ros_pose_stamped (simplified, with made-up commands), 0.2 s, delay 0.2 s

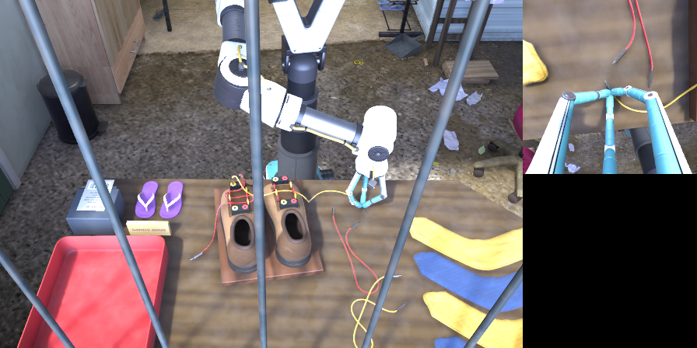R 489 83 817, 0 0 -100, -74 -68 0, 0, tips 0 -4 199, 7 4 198, -5 3 199. Base. Camera 1298 -304 1835, -69 8 -72, 14 99 -2
pose: {position: {x: 0.4894, y: 0.0826, z: 0.8166}, orientation: {x: 0.915, y: -0.403, z: 0.000, w: 0.000}}
gripper: {position: 0.0000}
thumb: {thumb_x: 0.0000, thumb_y: -0.0044, thumb_z: 0.1988}
index: {index_x: 0.0073, index_y: 0.0042, index_z: 0.1984}
middle: {middle_x: -0.0055, middle_y: 0.0030, middle_z: 0.1988}
base: {forward: 0.0000, left: 0.0000, turn_left: 0.000}

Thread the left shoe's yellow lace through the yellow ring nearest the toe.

pose: {position: {x: 0.4895, y: 0.0825, z: 0.8401}, orientation: {x: 0.915, y: -0.403, z: 0.000, w: 0.001}}
thumb: {thumb_x: 0.0000, thumb_y: 0.0037, thumb_z: 0.1957}
index: {index_x: -0.0027, index_y: -0.0018, index_z: 0.1945}
middle: {middle_x: 0.0046, middle_y: -0.0029, middle_z: 0.1946}
base: {forward: 0.0001, left: 0.0001, turn_left: 0.000}
